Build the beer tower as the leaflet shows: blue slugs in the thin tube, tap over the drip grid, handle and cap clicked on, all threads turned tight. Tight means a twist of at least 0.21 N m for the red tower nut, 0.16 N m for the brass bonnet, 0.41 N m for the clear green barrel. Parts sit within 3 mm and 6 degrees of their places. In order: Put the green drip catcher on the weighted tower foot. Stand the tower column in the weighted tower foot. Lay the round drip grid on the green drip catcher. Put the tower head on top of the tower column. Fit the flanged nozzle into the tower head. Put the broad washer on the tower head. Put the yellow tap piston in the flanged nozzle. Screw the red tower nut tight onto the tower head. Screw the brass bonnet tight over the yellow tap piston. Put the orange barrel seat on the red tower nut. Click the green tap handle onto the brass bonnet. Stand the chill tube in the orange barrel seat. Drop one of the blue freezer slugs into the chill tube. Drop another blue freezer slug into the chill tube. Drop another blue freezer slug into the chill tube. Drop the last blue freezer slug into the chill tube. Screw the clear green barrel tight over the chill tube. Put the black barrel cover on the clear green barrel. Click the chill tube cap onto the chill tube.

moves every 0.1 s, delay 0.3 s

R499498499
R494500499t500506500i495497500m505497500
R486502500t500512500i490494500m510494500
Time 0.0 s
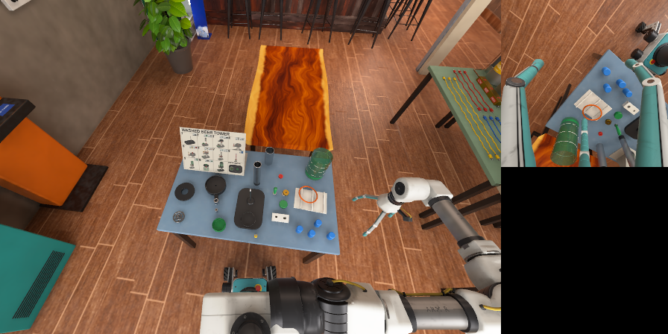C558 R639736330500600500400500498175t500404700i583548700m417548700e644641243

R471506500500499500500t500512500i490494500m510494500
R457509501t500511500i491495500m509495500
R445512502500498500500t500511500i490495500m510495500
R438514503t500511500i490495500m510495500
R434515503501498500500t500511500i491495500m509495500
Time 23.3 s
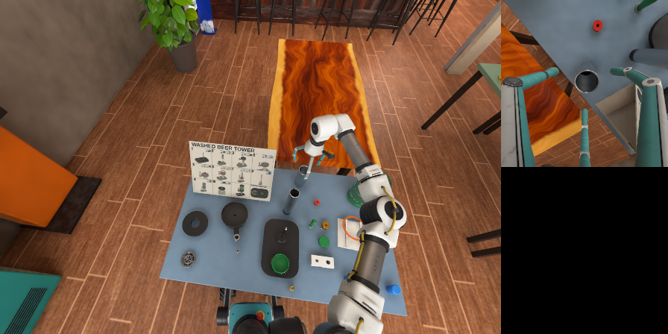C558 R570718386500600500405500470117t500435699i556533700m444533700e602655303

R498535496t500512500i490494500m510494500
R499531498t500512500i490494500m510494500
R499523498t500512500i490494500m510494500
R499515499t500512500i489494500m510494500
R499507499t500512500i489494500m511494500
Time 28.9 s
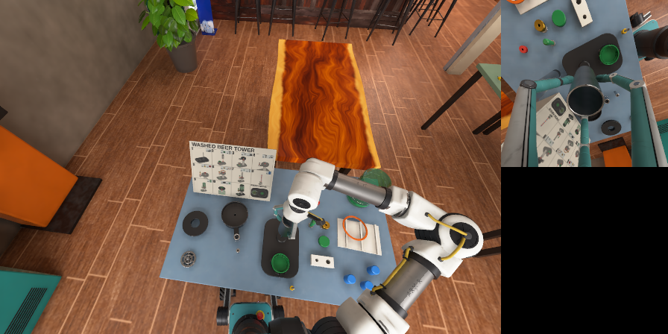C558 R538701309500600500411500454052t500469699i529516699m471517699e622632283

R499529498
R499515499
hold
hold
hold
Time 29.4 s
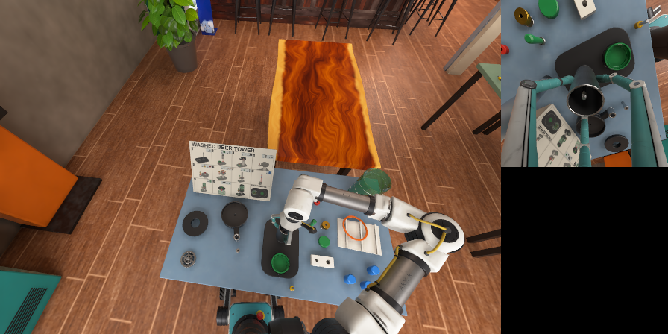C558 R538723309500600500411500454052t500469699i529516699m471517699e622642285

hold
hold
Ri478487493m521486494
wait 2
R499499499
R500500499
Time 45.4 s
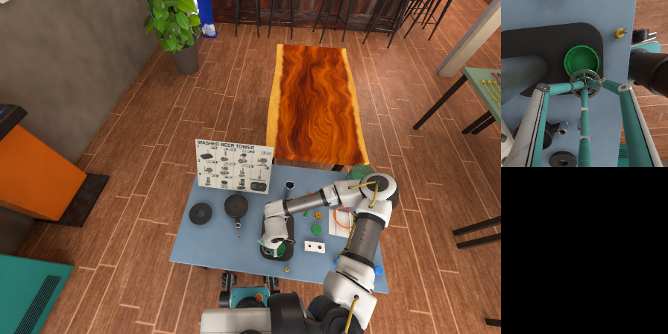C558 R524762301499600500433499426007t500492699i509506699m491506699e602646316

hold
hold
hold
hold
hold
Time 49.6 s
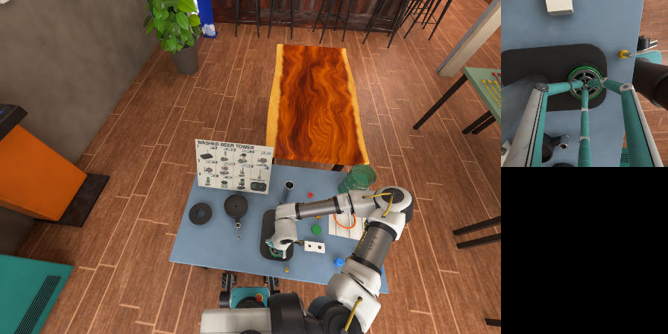C558 R534766301500600500434500425011t500490699i511507699m489507699e611652310

R499458499t500483500i517509500m484509500e511476487
R499446499t500483500i516509500m484509500e516470482
R499437499t500483500i516509500m484509500
R499434499t500483500i516509500m484509500
R499434499t500483500i516509500m485509500e514469476
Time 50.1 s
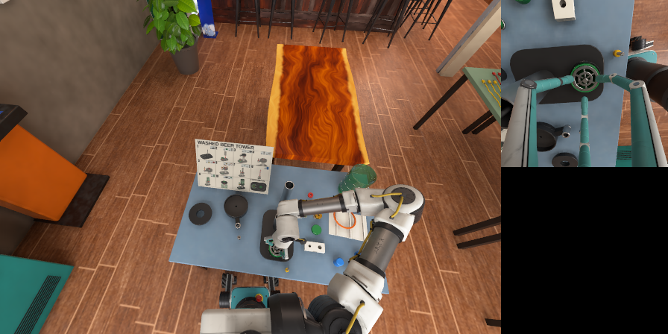C558 R534754300500600500434500425057t500466699i531518699m470517700e613645308

R498441499500501500500t500483500i515509500m485509500e512473478
R497451500500502500500t500483500i515509500m485509500e509478482
R492466505499504500500t500483500i515509500m485509500
R485479514499505500500t500483500i515509500m485509500
R476490524499507499500t500483500i515509500m485509500
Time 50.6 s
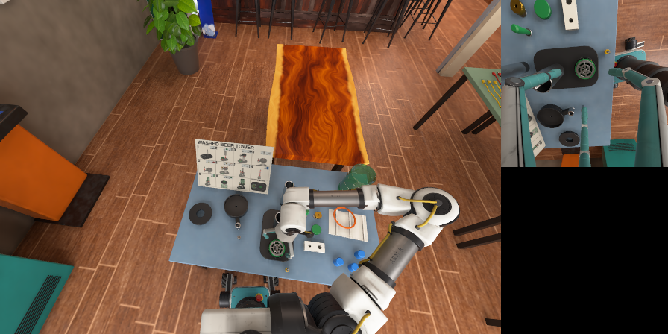C558 R534727301500600500433500426113t500438699i555532700m446532700e619631299

R466496534500509500500t500483500i515509500m485508500
R461499538500511500500t500487500i511506500m489506500
R462500537501512500500i504502500
R466501533501511500500m498501500e469497522
R470503529501510500500e473498518
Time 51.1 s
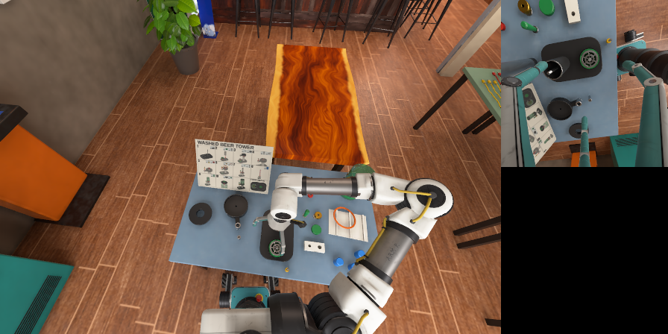C558 R525720310500600499426500433171t500409699i581547700m421546700e612626303

R473505527501510501500
R474508526501510501500
R475510525501510500500
R475512524500510500500
R475514524500510500500
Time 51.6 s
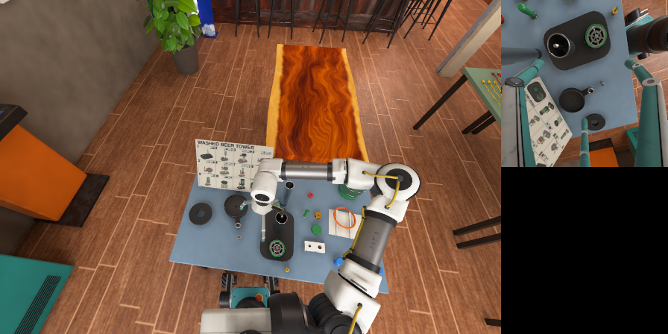C558 R511721324500600499416500446175t500405699i582548700m417548700e597624314

R475516524501510501500
R474520526501511501500
R470526529501512500500
R466531533501514500500
R463535537501514500500
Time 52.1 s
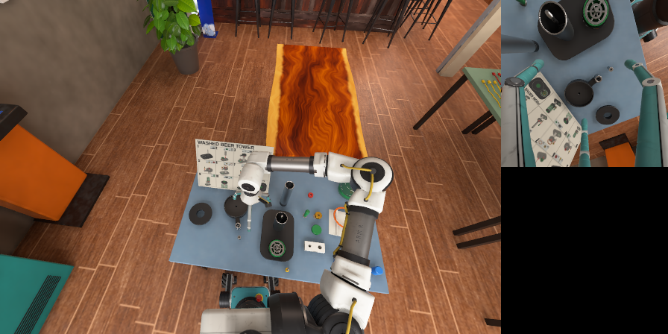C558 R501728336500600499408500460175t500405699i582548700m417548700e585628321

R464534536501513500500
R468531532501510500500
R475529524501508501500
R484529515501505501500e481519505
R492533507501503501500
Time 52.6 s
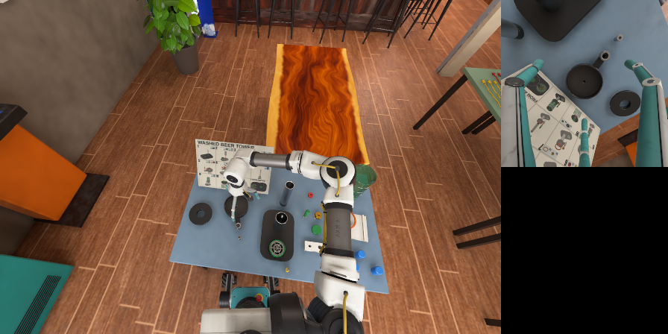C558 R488741349501600499403500477175t500405699i582548700m417548700e568638328

R497539502
R498540500501501500500
R499534499
R499521499
R500510499
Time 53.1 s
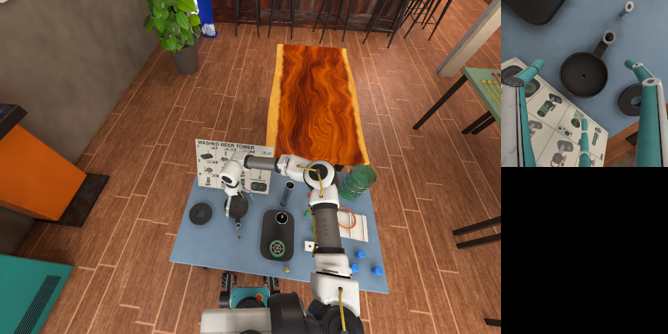C558 R481757356500600499401500485175t500405699i582548700m417548700e559647331

R500503499
hold
hold
hold
hold
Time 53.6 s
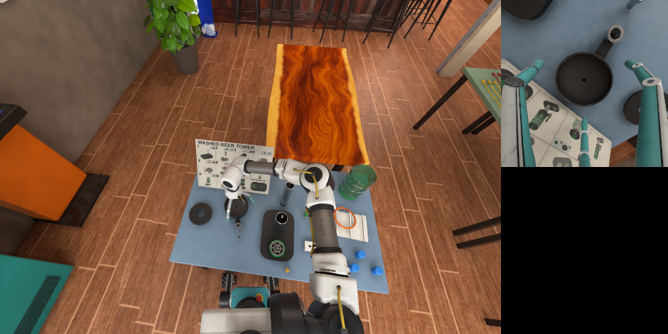C558 R481765356500600500401500486175t500405699i582548700m417548700e557653331

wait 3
R499505499t500506500i496498500m504498500
R499511499t500511500i491495500m509495500
R500517499t500512500i491494500m509494500
R500519500t500512500i491495500m509495500
R500517500t500512500i491495500m509495500
R499513499t500511500i491495500m509495500
Rt500511500i491495500m509495500
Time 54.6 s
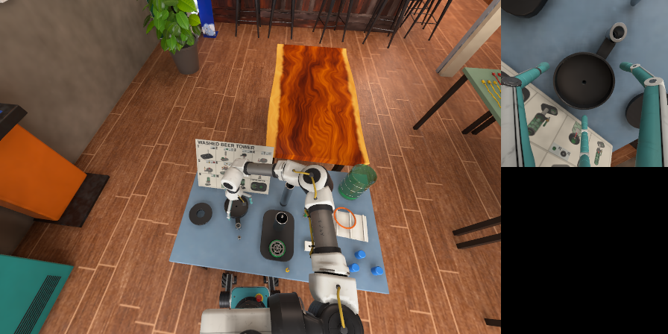C558 R481769357500600500401500486155t500417700i573542700m427542700e556655331

Rt500499500i492495500m509495500
R499500499t500505501i494497501m505497501
Rt500515501i483490502m516490502
Rt500526500i472484501m527485501
Rt500526500i471483500m529484500
Rt500524500i471482500m529483500
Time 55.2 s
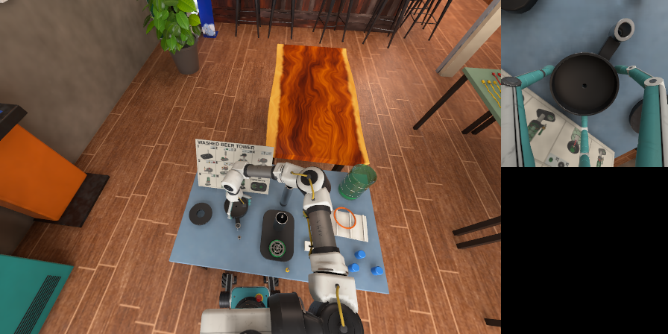C558 R481774357500600500401500486133t500427700i563536700m437536700e555658331

Rm529482501
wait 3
R499491499
R499480499
R499463500
R499448499
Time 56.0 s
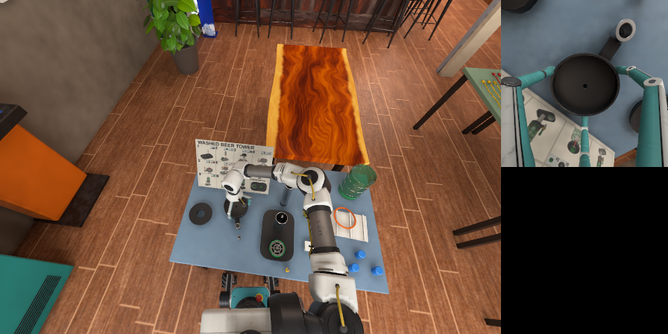C558 R481774357500600500401500485130t500430699i562537700m438537700e555659331

R499436499
R499432499
R500434499
R501440498499501500500
R505452496
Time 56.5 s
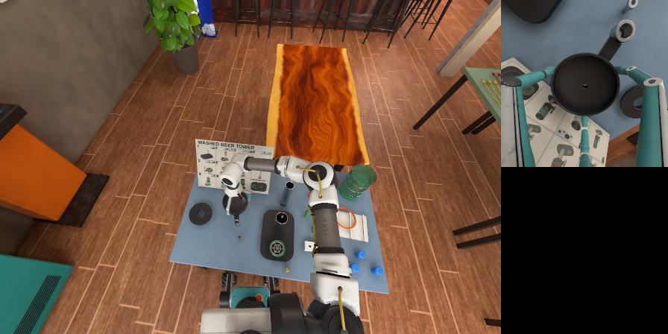C558 R481755357500600500401500486130t500431699i562537700m438537700e559649331

R511462493500502500500
R523466487500503500500
R534464482500505499500e536473486
R542460478500506499500
R545459476499506500500
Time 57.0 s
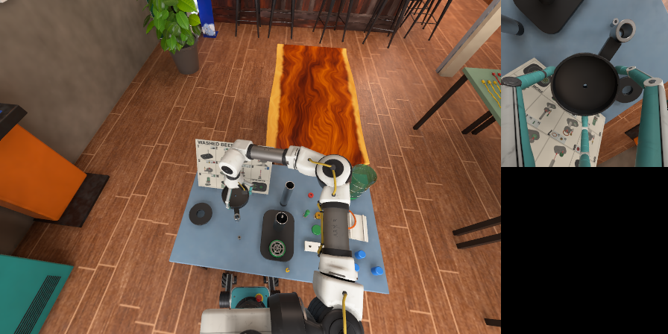C558 R484733355499600500401499487130t500431699i562537700m438537700e564636328

R541462477499506500500
R537467480499505500500
R532473483499505499500
R530477484499505499500
R529481483499504499500
